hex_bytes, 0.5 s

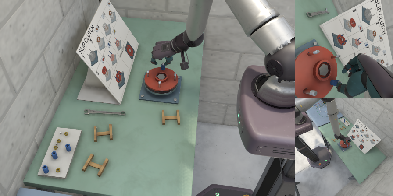R 56 905 1059, 2 91 42, -100 0 5, 16, tips 15 25 124, 15 69 126, 6 43 74, -10 40 66, -21 39 60. Base. Camera 1875, 0 73 69, 100 0 0

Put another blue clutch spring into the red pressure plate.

C2FC335D648E995618D648008008008017F1800800800800800800800800800800800800800
